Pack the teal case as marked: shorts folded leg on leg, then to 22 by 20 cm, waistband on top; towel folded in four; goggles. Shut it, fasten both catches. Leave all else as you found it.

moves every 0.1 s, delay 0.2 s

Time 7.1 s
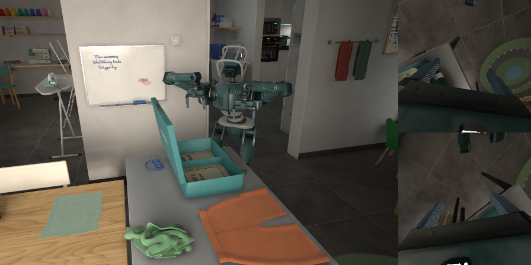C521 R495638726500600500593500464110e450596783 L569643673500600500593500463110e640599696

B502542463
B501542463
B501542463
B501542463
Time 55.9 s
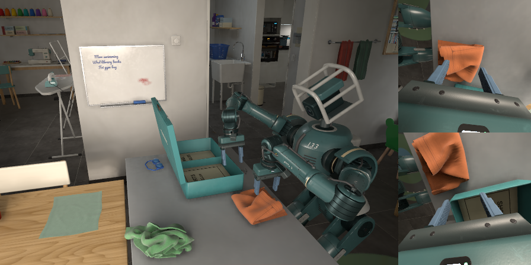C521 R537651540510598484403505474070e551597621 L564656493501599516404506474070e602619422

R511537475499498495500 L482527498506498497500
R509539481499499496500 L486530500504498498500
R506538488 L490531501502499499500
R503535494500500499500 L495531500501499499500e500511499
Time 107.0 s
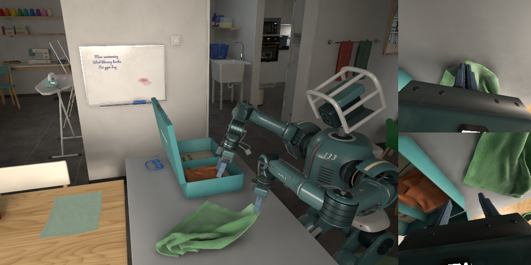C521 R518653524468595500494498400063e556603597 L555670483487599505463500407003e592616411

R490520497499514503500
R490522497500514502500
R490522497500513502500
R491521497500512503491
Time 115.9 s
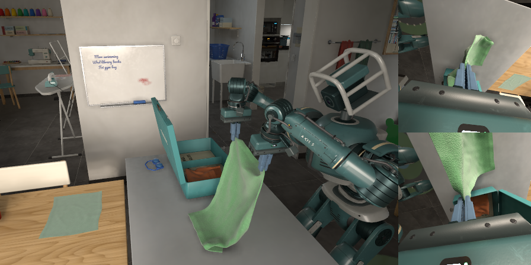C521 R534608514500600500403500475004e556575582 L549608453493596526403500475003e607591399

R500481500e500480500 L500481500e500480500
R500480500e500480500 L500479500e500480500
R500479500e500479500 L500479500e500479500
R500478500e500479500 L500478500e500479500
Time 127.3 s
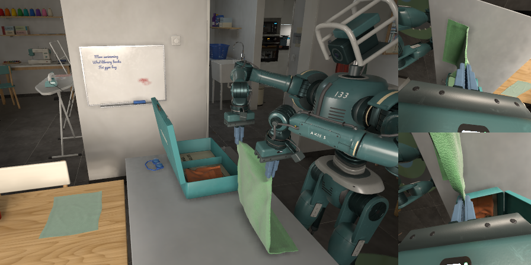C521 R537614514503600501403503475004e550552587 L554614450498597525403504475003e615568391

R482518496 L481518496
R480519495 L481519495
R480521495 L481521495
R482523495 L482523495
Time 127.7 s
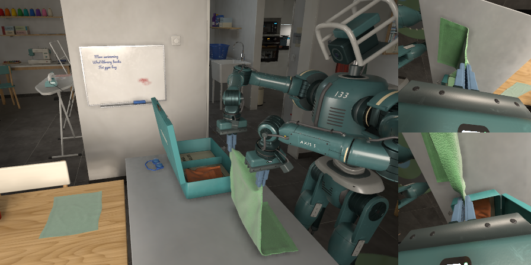C521 R530622513503600501403504475004e548556584 L547621449498597525403504475003e611571393

R484524496 L484524496500500501500
R488526497499500501500e498510493 L488526497500500502500
R494527498499500502500 L494527499499500502500
R507524502499501503500 L507524501499500502500
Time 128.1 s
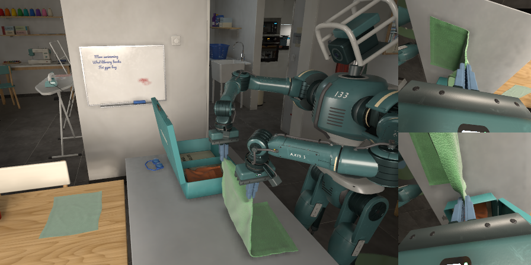C521 R523632511503600501403503475004e547562580 L539631447497597525403504475003e607575396

R519520505 L520521504499500502500
R526518507499500502500 L526518506500500502500
R526517506500500502500 L526517506500500502500e515503491
R525516506500500503500 L524516505499501503500
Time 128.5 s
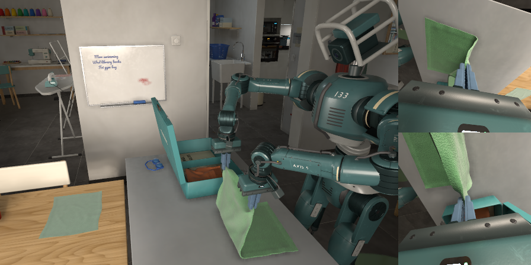C521 R527642512500600500403500475004e546565581 L544642448494597523403500474003e609579395

R523515506499500503500 L523515505499501504500
R522515506499501503500 L522515506499500503500
R521515505499501503500 L521515505499500503500
R519514505499500503500 L519515504499500503500
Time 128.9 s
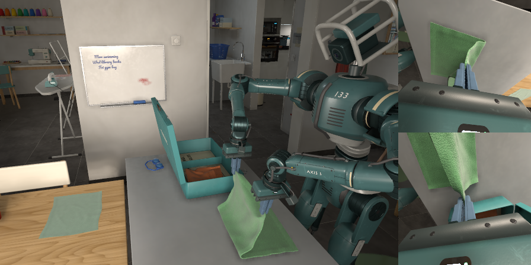C521 R538649515495600499403495475004e547568585 L555649451489597523403495475003e617582390

R517514505499500503500 L518515504499501503500
R516514504499500503500 L517514504499500503500
R516514503 L515514504
R515513503499500502500 L514513503500500502500
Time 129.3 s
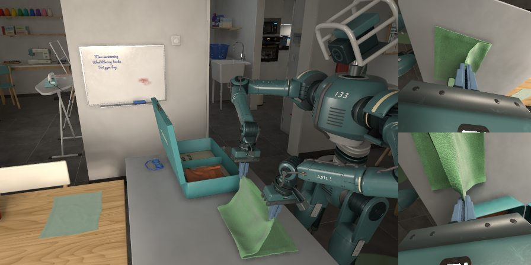C521 R545654516491600498404491475004e547570586 L562654452486597521404491475003e621584389

R513513503499500503500 L514513502499501503500
R513513504 L513513503
R512512503500500502500 L512512503499500502500
R507508502 L507508501
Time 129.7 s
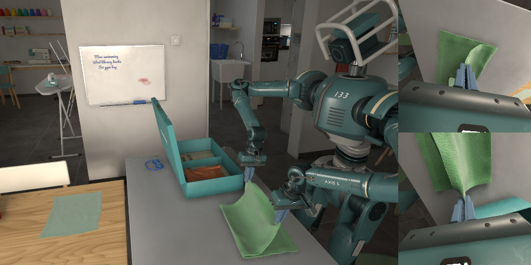C521 R552661518488599497404487475004e548574587 L569661454482596521404488475003e625587388

L503503500
hold
hold
hold
hold
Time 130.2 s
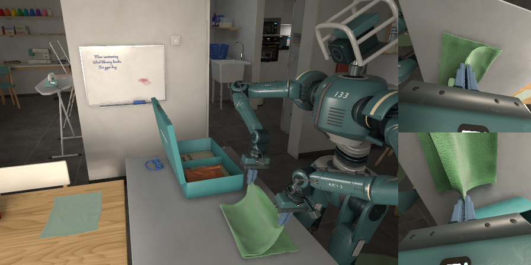C521 R554663518487599497404486475004e548576586 L571663454481596520404487475003e627588388

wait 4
R504503500499501502500 L502503499500501502500
R507507500499502503500 L503507499499502503500
R510510500499503504500e499506494 L505510498499503504500
R511512500499504505500 L506512498499504504500
R513515500499504506500 L508516497499504505500
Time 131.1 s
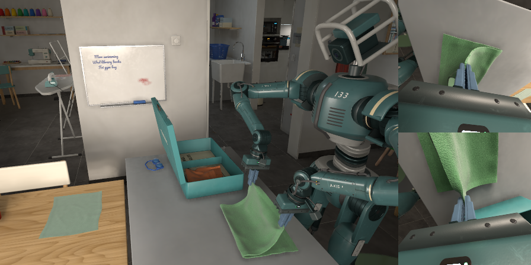C521 R555664518485599496404484476004e548577586 L571664454480596520404485476003e628588387

R514518501499503506500 L509518498499503507500e509504499
R514521502499502507500 L510521499498502508500
R514523502498501508500 L509523500498502508500
R512523501498501508500 L509523500498501508500
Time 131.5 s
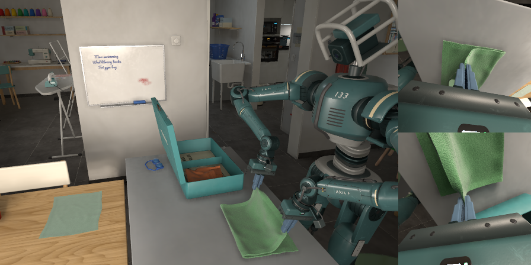C521 R560670519477597496405477481004e548582583 L574670453474594520404477481003e631590387

R510522501498501508500 L509522500498500508500
R507519501498500508500 L508519501499500507500
R506517501499500507500 L507517501499500507500
R504514501499500505500 L505514501499500506500
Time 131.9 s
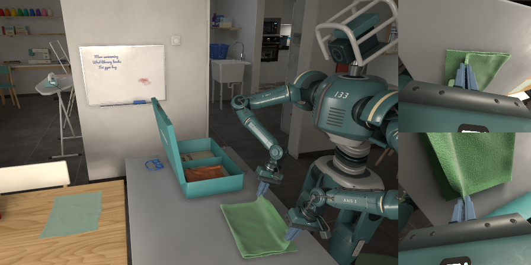C521 R566681519465593494408464484004e550595578 L579681453462591518408465483003e636597388

R503511501499500504500 L504512501499500504500
R502506500 L502507500499500502500
hold
R500501500500500501500
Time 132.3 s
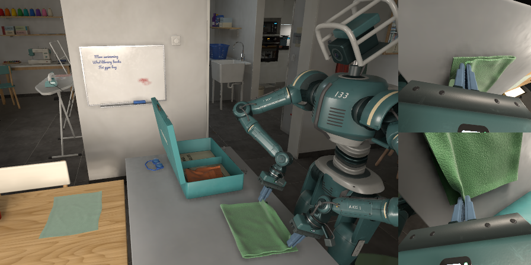C521 R568686520459591492411458484004e552599577 L581686454456588517410459484003e638600389

L500500500
hold
R499499500
hold
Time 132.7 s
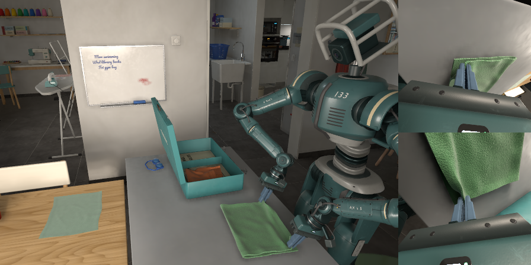C521 R568687520458590492411457484004e552600576 L581687454456588517411458484003e638600389

R500500500500500500510 L501500500500500500510
R501500500500500500504 L501500500500500500506
R502500501500500500506 L502500500500500500507
R503500501500500499500 L503500501
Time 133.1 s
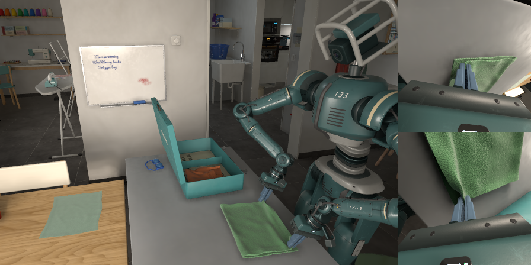C521 R568687520458590492411457484007e552600577 L581686454456588517411458484006e638600389

R503499501500500499511 L504499501500500499509
R504498500500500499500 L504499501
R504498500501500498510 L504499501501500498510
R505498501501500497500 L505498501501500497500
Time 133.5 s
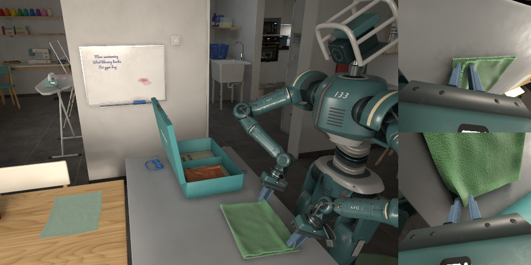C521 R569686520459591492411458484020e552600577 L582686454456588517410459484020e639600389

R506498501501500496508 L506497500501500496508
R508497502501500494500e497493500 L507497501501500494500
R511495502502500491500 L511495502502500490500
R517493503503500486500 L517493503502500486500
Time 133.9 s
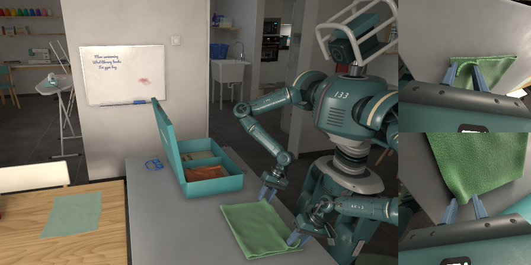C521 R572685520464593494409463483037e551598577 L585685454461590518408463483037e639599388

R518487503503500484506 L518487503503500484506
R512478502502500485500 L512478503503500485500
R506470501502500488500 L505469502502500488500
R501465501502500492500 L501465501502500491500
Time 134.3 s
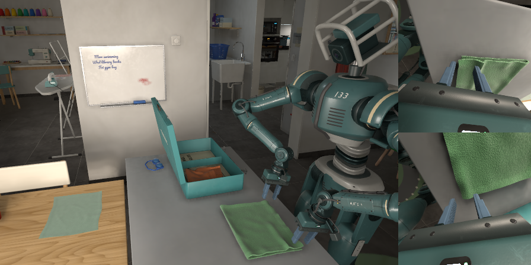C521 R577682521480598497404480482043e550595579 L590682455477595521404480482043e637595387

R500463499501498495506 L500465500501499494506e498481496
R498466498501496496500 L499469500500498495500
R495469496501494497500 L498472500499496496500
R492471494501491498500 L497475499499495496500
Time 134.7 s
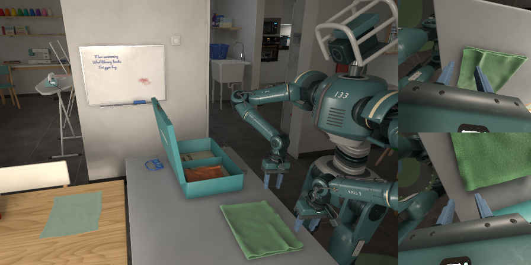C521 R579666521494600498402493480049e548582583 L592667456490597523402495482049e636586385

R491473493501489499505 L497477499498494497505
R490475491501487499500e498477495 L495479499498493497500
R489477490501485499500 L495481500498492498500
R487479489500484499500 L495484499497491498500
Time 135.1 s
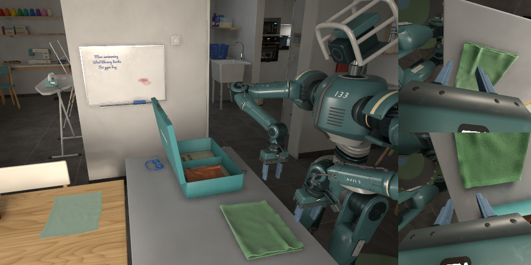C521 R575654519497600499406497467054e547573583 L591656455494598520403499474054e634583384

R487481489500483499506 L495486499497491498506
R487483489501483499500 L494487498497491498500
R487485489501483499500 L495490498497491498500
R487486489500483500500 L495492499497491499500
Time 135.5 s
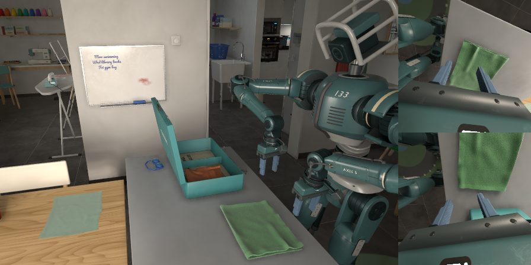C521 R571646515498600499415498448060e547567582 L589650455495599516407501463060e632581385

R487487489500483500500 L495493499497491499500
R487489489501482500500 L495494499496490499500
R489492491501485499500 L495496499497492499500
R494496495 L497498499
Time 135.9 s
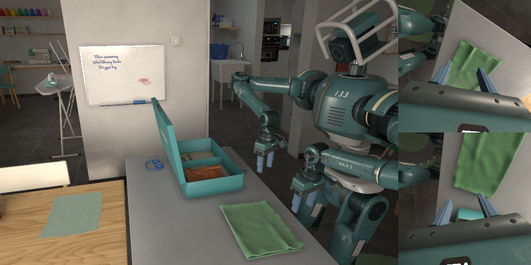C521 R565640510499600499430499428060e546563579 L586646454495599511413501451060e629580385

hold
R500500500 L501500500500500500500
hold
R496500502499498501500 L499500503500499500500
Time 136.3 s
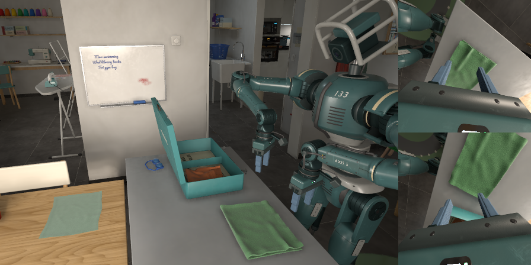C521 R562638508500600500440500420060e546562578 L585645454495600508416500445060e627580386

R487499507499493501500 L498499509499496500500
R479498511499489501500 L496498515499494500500
R476497513498488501500 L496497519500493501500
R475497513498488501500 L495497520500492501500
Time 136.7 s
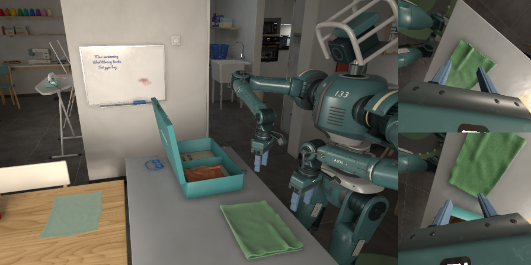C521 R559637509499600499446499416060e547562582 L585645456495600507419500442060e623581388

R474497513498487501500 L495497521499492501500
R473497513498486502500 L494497523499491501500e472503516
R472498514498486502500e506497517 L494496526499490501500e469501520
R473497514498486501500 L494495529499489500500
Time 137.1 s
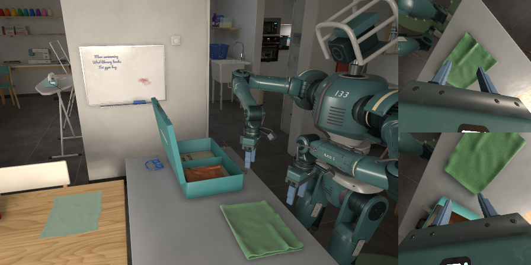C521 R549636514498600496460496408060e548562589 L583644464493600506425499434060e616583391

R475497513498487501500 L493495532499487501500
R478498512499488501500 L492496534499486501500
R480498510499489502500 L492495536499486501500
R483498509499491502500 L491494538499485501500
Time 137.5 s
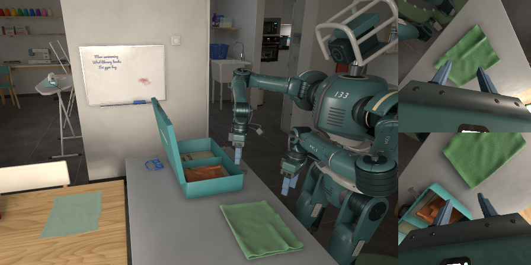C521 R538635520498600493479492402060e551562596 L580642476492600503437497423060e602584401

R485498508499493501500 L491494539499485501500
R487499507499493500496 L491494539499485502496
R488499506499494501500 L491494539499484502500
R490499505499495501500 L492494539499485501500e480500544
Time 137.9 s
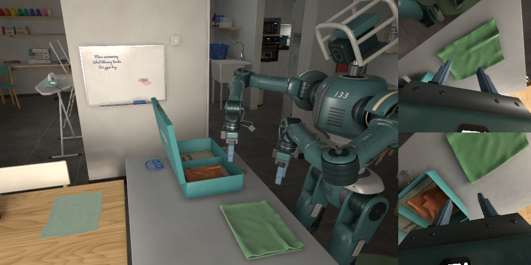C521 R531635524497600491493491401060e552562599 L577640492491600499455495411060e588586417

R491499504500495501500 L492495537499486501500e483496543
R493499504500496500495 L492495535499486502495e487497540
R494499503500497500500 L493495533499487501500
R496500502500498500500 L494495531499488501500
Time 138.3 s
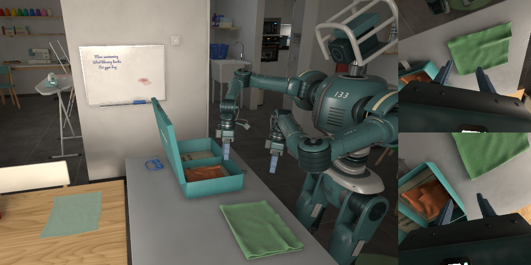C521 R526634527497599490501490401056e553563601 L573637508490599495476493403056e580586436

R497500501 L494496529499488501500e493488532
R498500501500499500495 L494496527500489501495e494483530
R498500501 L494496525500490501500
L495497520500492501500
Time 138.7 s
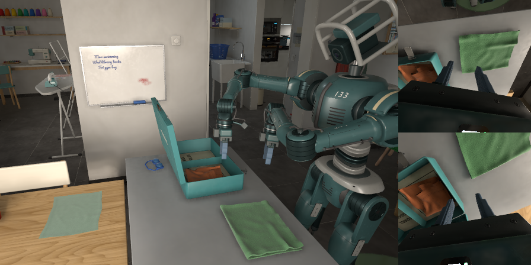C521 R524634528497599490505490401051e553563601 L570635521490599491494491401051e576584451

R500500500 L498498511
hold
hold
hold
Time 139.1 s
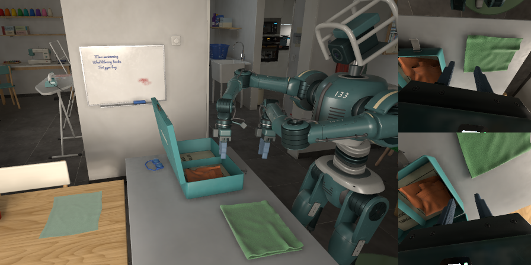C521 R524634528497599490505490401046e553563601 L568634530490599489506490401046e575582460

B499499504
B497497517
B494494535
B491491550
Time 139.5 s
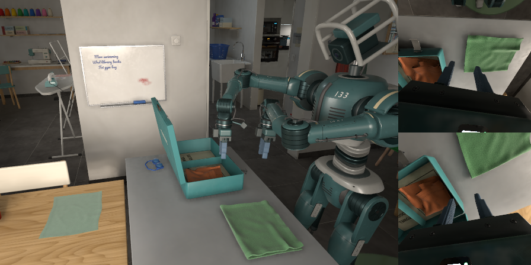C521 R524634528497599490506490401046e552563601 L568634529490599490506490401046e575582460

B490490555
L500500500 B491491550
B494494535
B498497516
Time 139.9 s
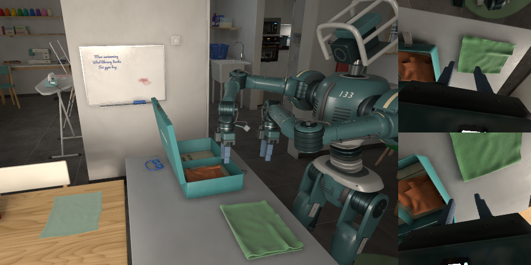C521 R526634514499599489520490403046e543563589 L570634522492599488520490403046e589582454

hold
hold
hold
hold
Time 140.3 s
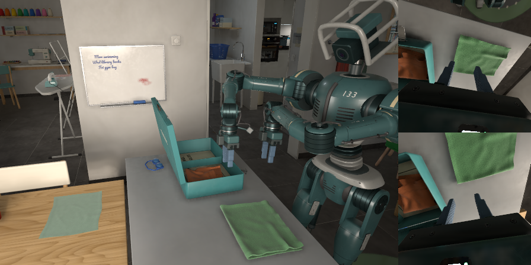C521 R527634509499599489525490404046e541563587 L571634520492599488525490404046e591582453

hold
R500504500e500503500 L500503500e500503500
R500509500e500509500 L500509500e500509500
R500516500e500516500 L500516500e500516500
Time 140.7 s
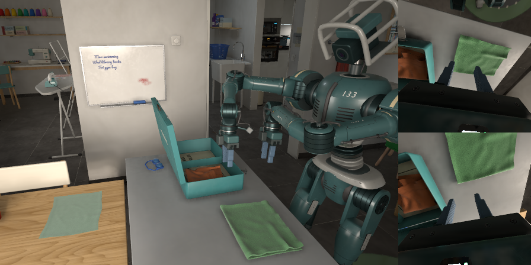C521 R527634509499599489524490404046e541563587 L571634520492599488525490404046e591582453

R500521500e500521500 L500522500e500521500
R500526500e500524500 L500526500e500524500
R500527500e500525499 L500527500e500525500
R500526500e500524500 L500525500e500525500
